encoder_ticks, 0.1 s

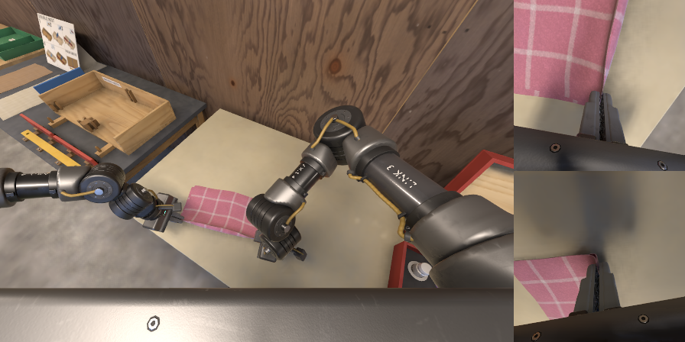R joints 78 -7 -124 124 -72 -44 145, 309 -25 28, 24 15 -96, -95 24 -20, 3. L joints 71 57 -109 123 -46 -26 38, 385 276 27, 14 -25 -96, -95 24 -21, 3. Torso joints 793. Base. Head 0 54. Camera 124 0 680, 59 0 -81, 0 -100 0
2939,1964,634,3463,1228,1548,3698,3,2855,2692,813,3442,1521,1750,2477,3,793,0,0,2048,2048,2662

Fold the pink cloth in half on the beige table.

2939,1966,634,3462,1229,1548,3697,20,2855,2691,813,3442,1521,1751,2477,20,793,0,0,2048,2048,2662
